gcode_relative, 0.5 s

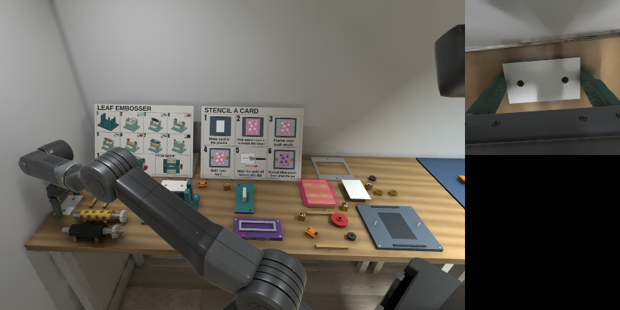R 816 260 14, 13 14 -98, 73 -69 0, 99. Base. Camera -102 252 693, 63 -54 -56, -65 -76 0

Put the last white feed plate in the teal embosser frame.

G91 G1 X-35.1 Y-28.8 Z74.1 A-0.1 B-0.2 C-13.9 S89.9
